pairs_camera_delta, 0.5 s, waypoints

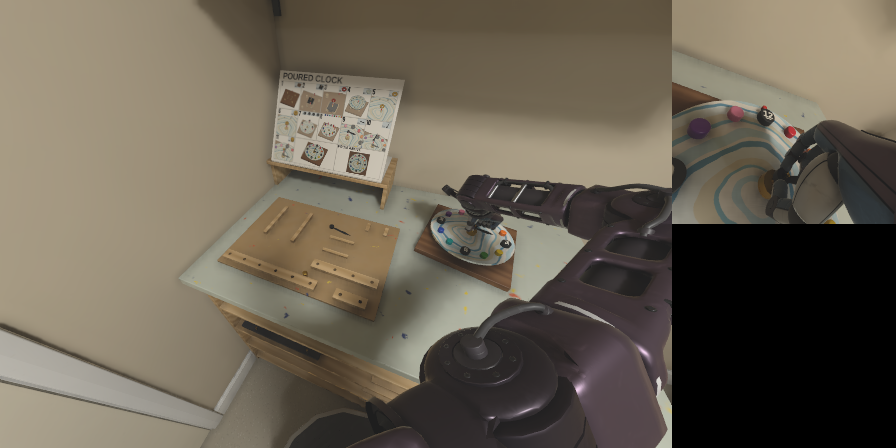R 410 14 664, 5 71 70, 92 -32 25, 4, tips 14 27 90, 16 50 91, 5 38 53, -9 36 47, -18 35 42. Base. Head -34 44. Camera 532, 0 -72 -69

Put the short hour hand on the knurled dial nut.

position x=+0 y=+2 z=+2 rotation rx=-0.2 ry=-0.8 rz=-0.6 grip=-4 thumb thumb_x=+3 thumb_y=+17 thumb_z=-9 index index_x=+3 index_y=-16 index_z=-11 middle middle_x=+0 middle_y=+0 middle_z=+0 ring ring_x=+1 ring_y=-1 ring_z=+1 little little_x=+1 little_y=-1 little_z=+1 | base forward=+0 left=+0 turn_left=+0.0
